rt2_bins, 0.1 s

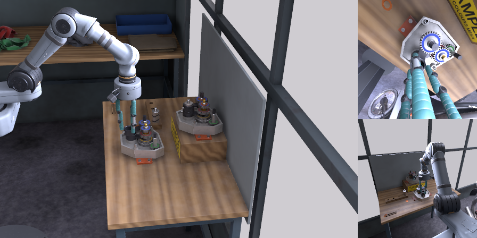R 595 -76 104, 0 0 -100, 100 -4 0, 42. Base. Camera 519 -1633 1020, 15 86 -49, 99 -16 2

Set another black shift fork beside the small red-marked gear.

0 129 128 128 128 128 128 188 128 128 128
